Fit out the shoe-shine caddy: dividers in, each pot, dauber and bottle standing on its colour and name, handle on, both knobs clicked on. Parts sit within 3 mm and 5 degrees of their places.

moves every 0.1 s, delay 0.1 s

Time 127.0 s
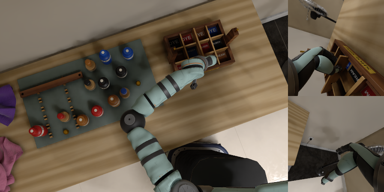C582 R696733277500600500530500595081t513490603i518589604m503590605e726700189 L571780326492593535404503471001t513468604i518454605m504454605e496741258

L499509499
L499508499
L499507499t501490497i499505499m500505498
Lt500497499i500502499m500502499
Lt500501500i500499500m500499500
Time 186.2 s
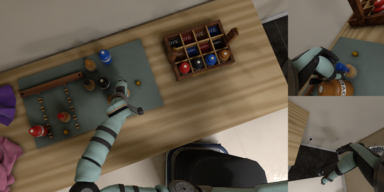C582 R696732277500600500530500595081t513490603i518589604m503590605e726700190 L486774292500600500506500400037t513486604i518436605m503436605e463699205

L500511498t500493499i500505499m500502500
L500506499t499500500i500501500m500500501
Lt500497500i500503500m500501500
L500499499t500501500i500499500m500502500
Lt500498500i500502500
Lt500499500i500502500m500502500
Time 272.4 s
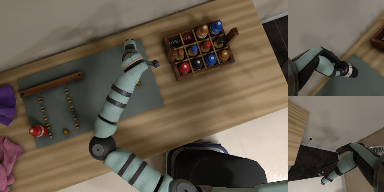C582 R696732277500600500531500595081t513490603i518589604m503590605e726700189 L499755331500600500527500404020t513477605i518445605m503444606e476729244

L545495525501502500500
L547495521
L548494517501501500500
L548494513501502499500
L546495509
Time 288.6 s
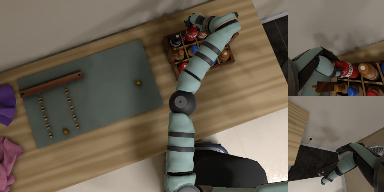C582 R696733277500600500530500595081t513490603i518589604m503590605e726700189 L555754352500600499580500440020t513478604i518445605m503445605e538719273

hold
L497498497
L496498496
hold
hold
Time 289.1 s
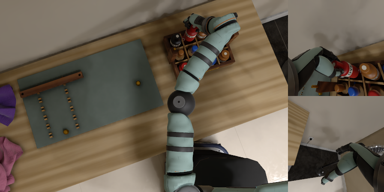C582 R696733277500600500530500595081t513490603i518589604m503590605e726700189 L555754352500600499580500440020t513478604i518445605m503445605e536719273

hold
L500502498
L500506498500500501500
L500508498
L499508498
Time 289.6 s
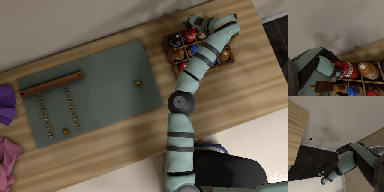C582 R696733277500600500531500595081t513490603i518589604m503590605e726700189 L555756352499600498580500440020t513478604i518445605m503445605e537721273

L499512497
L499516497t502491498i499505499m501504498
L498517498
L498516498
L499512498
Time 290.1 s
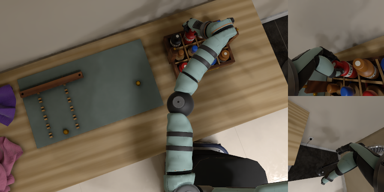C582 R696733277500600500530500595081t513490603i518589604m503590605e726700189 L555766352498600498580500440020t514478604i517445605m504445605e536725272

L500507498t500493498i500504499m500502499
L499503498t500498500i500501500m500501500
Lt500501500i500499500m500499500
Lt500501500i500499500m500499500
Lt500502500i500498500m500498500
Lt500502500i500497500m500497500
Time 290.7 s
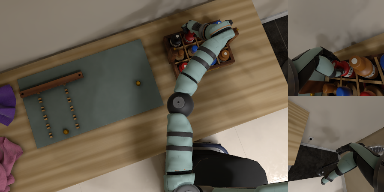C582 R696733277500600500530500595081t513490603i518589604m503590605e726700189 L555768352499600499580500440024t514480605i518443605m504444605e537727272

Lt500506500i500494500m500494500
Lt499506500i500493500m500493500
hold
hold
hold
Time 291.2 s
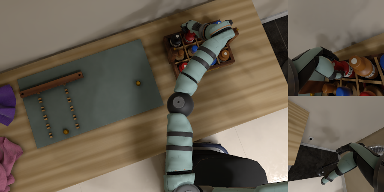C582 R696733277500600500530500595081t513490603i518589604m503590605e726700189 L555768352499600499580500440038t513486605i518436605m504436605e537727272

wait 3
L499487498
L499477498
L499475497
L499477497
L496476497
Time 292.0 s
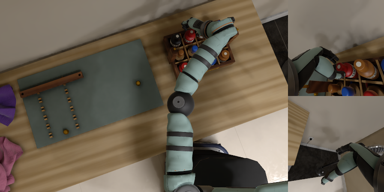C582 R696733277500600500530500595081t513490603i518589604m503590605e726700189 L555760352499600499580500439038t513486605i518436605m504436605e537722273

L492474496500501500500t499501500i500499500m499499500
L480477491500502501500e476493501
L468482487499503501500e461497498
L457491484499504500500m500499500e452503493
L449497482499504500500e448506488
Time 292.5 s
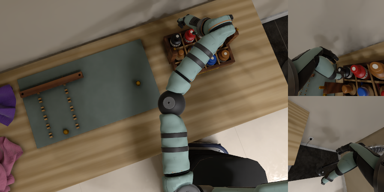C582 R696733277499600500530500595081t513490603i518589604m503590605e726700189 L545749348498600498577501436039t512487605i518435605m503435605e520720271

L447501480499505501500
L447503480498505502500
L448503481498506501500
L449504482499506501500
L448506481499506502500
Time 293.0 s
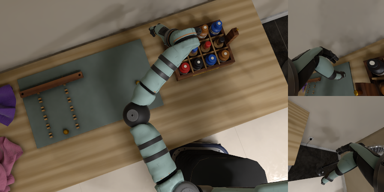C582 R696733277500600500530500595081t513490603i518589604m503590605e726700189 L516751338495600497570501429040t512487605i518435605m503434605e492723259

L448507481498506502500
L449508482498506501500
L450509482499507501500
L450511482499507501500
L450511482499507502500
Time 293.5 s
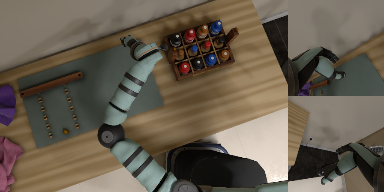C582 R696733277500600500530500595081t513490603i518589604m503590605e726700189 L488756328492600496561501420040t512487605i518435605m503434605e474725242

L450512482499507502500
L451513482499506502500
L451514482499506501500
L451515482499507501500
L451515482499507502500
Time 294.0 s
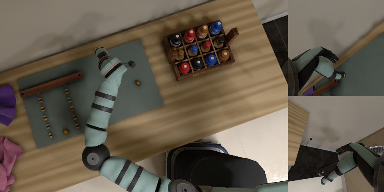C582 R696732277500600500530500595081t513490603i518589604m503590605e726700189 L460764319489599495550501413040t512487605i518435605m503434605e465723225

L451514482499506502500
L452514482499505501500
L452514483499505501500
L451515483499505502500
L452515482499505502500
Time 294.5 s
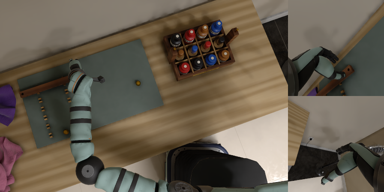C582 R696732277500600500530500595081t513490603i518589604m503590605e726700189 L433773310486599494540500408040t512487605i518435605m503434605e463723218

L454514482500504502500
L458512484500504502500
L468509488
L479505492499501501500
L490502496
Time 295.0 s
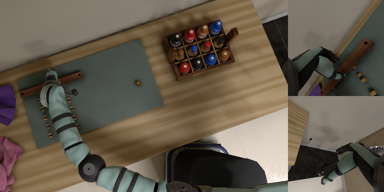C582 R696732277500600500530500595081t513490603i518589604m503590605e726700190 L411780302484599495534500406040t512487605i518435605m503434605e464730222

hold
hold
hold
L501498498
hold
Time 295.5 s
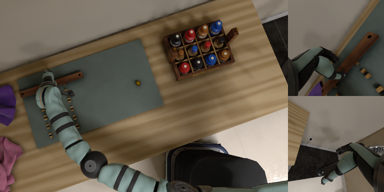C582 R696732277500600500530500595081t513490603i518589604m503590605e726700190 L409781301483598494534500406040t512487605i518435605m503434605e464731222

L501502499501501500500
L502509500
L502514501
L501515500
L501510499
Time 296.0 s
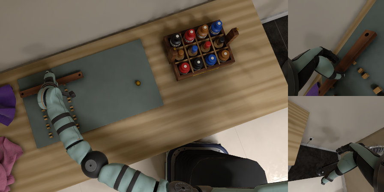C582 R696732277500600500531500595081t513490603i518589604m503590605e726700190 L409786302484599495533501406040t512487605i518435605m503434605e465734223

L501503499
hold
hold
Lt500495500i500505500m500505500
hold
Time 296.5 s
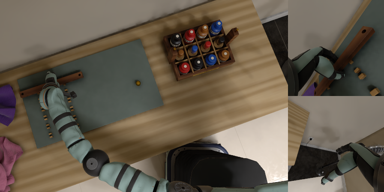C582 R696732277500600500530500595081t513490603i518589604m503590605e726700190 L409788302483598495533501406038t512486605i518436605m503435605e466735223

Lt500495500i500505500m500505500
Lt500495500i500506500m500505500
Lt500495500i500505500m500505500
Lt500495500i500506500m500505500
Lt500495500i500504500m500505500
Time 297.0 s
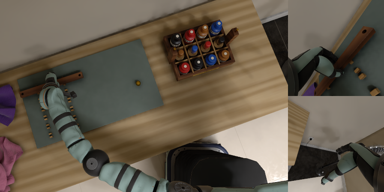C582 R696732277500600500530500595081t513490603i518589604m503590605e726700190 L409788302483598495533501406024t512480605i518443606m503443606e465735223

Lt500498499i500502499m500501499
Lt501493498i500504499m500501499
Lt501489497i500506498m500502499
L501493499t501488497i500507498m500503499
L501482499i500508498m500504499
L501476498
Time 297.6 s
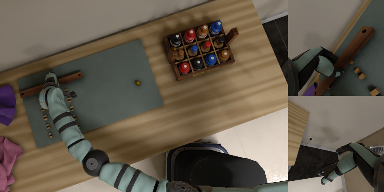C582 R696732277500600500530500595081t513490603i518589604m503590605e726700190 L409787302483598495533501406022t513478604i518444605m503443605e465733223

L501476498
L501481499
L501490499
hold
hold
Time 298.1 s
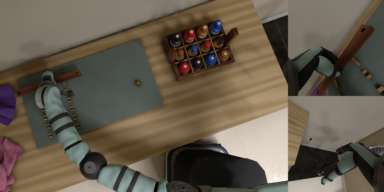C582 R696732277500600500531500595081t513490603i518589604m503590605e726700190 L409778302483598495533501406022t513478604i518444605m503444605e464730222

hold
hold
hold
L503497500
hold
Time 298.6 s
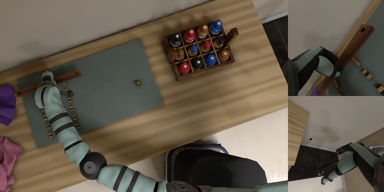C582 R696732277500600500530500595081t513490603i518589604m503590605e726700190 L410778302483598495533501406022t513478604i518444605m503444605e464729221

L502498499
hold
hold
L510494501
L521490504e496488492
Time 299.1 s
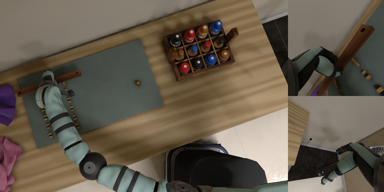C582 R696732277500600500530500595081t513490603i518589604m503590605e726700190 L412778302483598495533501406022t513478604i518445605m503444605e464729220

L533485506e495482490
L542482508e496481492
L547480509500501500500
L549479510
L549479511
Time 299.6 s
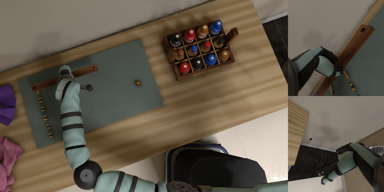C582 R696732277500600500531500595081t513490603i518589604m503590605e726700190 L434769308483598495532501405022t513478604i518445605m503444605e462719215

L549479511500500500500
L548479510
L549479510
L549479511499500500500
L549479511
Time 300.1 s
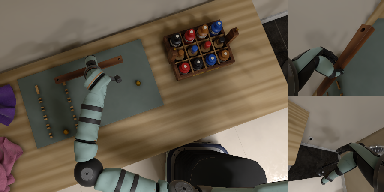C582 R696732277500600500531500595081t513490603i518589604m503590605e726700190 L460759314482598494533500405022t513478604i518445605m503444605e464717221

L549480510500501501500
L548480510
L548479510
L548480510
L549481511
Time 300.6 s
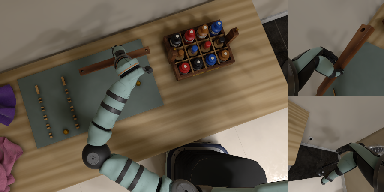C582 R696732277500600500531500595081t513490603i518589604m503590605e726700190 L487749320481598494532501405022t513478604i518445605m503444605e470720235

L550482511499500501500
L549483510
L549484510
L549485510500501500500
L550486510
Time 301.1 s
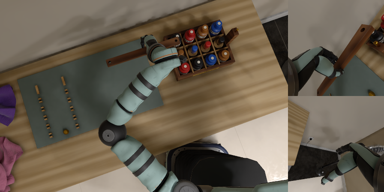C582 R696733277500600500531500595081t513490603i518589604m503590605e726700189 L515740327479598493532500405022t513478604i518445605m503444605e484718253

L550487510
L550488511500500501500
L550490511
L550491510
L550492510
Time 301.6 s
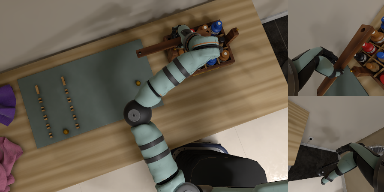C582 R696733277500600500531500595081t513490603i518589604m503590605e726700189 L543735334478597493531500405022t513478604i518445605m503444605e506713266

L550493510501501500500
L548494510
L544497509
L534505507
L522514504500500500500
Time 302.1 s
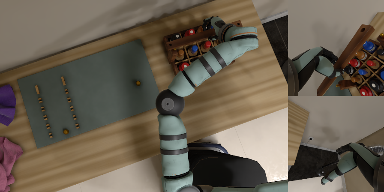C582 R697733277500600500531500595081t513490603i518589604m503590605e726700189 L568734339478597493531500405022t513478604i518445605m503444605e530710272

L510518501
L503517500
L499515499
L499514498
L499508498
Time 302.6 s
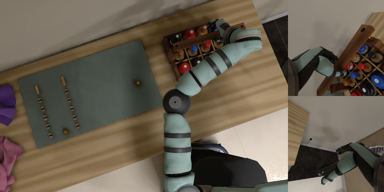C582 R696733277500600500530500595081t513490603i518589604m503590605e726700189 L571744340478597493531500405022t513478604i518445605m503444605e532715273

hold
Lt502489498i499508498m501505498
hold
hold
hold
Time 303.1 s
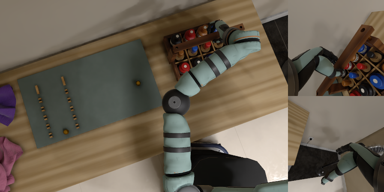C582 R696733277500600500531500595081t513490603i518589604m503590605e726700189 L571745340478597493531500405022t514479605i518445605m504444605e532716273

L497498498
L496498498
hold
hold
L499502500500502500500
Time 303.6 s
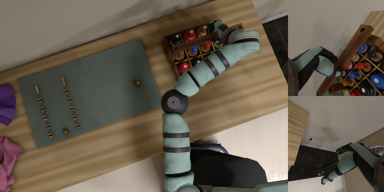C582 R696733277500600500530500595081t513490603i518589604m503590605e726700189 L570745340478597493531500405022t514479605i518445605m504444605e531716273

L499505502499503500500
L499503501499502499500
Lt500488497m500503499
L499499498
L499500498
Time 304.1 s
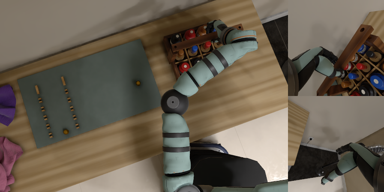C582 R696733277500600500530500595081t513490603i518589604m503590605e726700189 L570747341478597492528499404022t513479605i518445605m504444605e531717273

L499501498
L499501498
L498501499
L498502499
hold
